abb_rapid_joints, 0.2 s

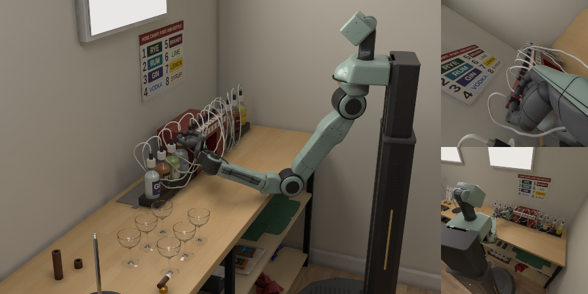R joints -17 28 85 -89 -70 163, 787 -26 213, 95 -30 14, -30 -95 0, 8, tips 23 37 128, 24 76 131, 8 53 89, -13 49 79. Torso joints 516. Base. Camera 155 2368 1125, 17 -91 -37, -98 -19 0
MoveAbsJ [-16.6,27.6,84.6,-88.8,-70.3,163.4], vmax, fine, tool0;
g_MoveTo 7.7;
Set_thumb [22.8,37.3,128.4];
Set_index [24.1,75.7,130.9];
Set_middle [7.6,52.5,89.4];
Set_ring [-13.4,48.6,78.9];
Set_torso [516.2];
Set_base [0.0,0.0,0.0];

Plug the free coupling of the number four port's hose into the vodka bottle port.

MoveAbsJ [-18.0,25.1,89.7,-88.6,-71.6,160.8], vmax, fine, tool0;
g_MoveTo 8.5;
Set_thumb [22.3,35.8,128.4];
Set_index [23.6,77.2,130.4];
Set_middle [7.4,52.9,89.7];
Set_ring [-13.3,48.6,78.5];
Set_base [0.1,0.0,0.0];
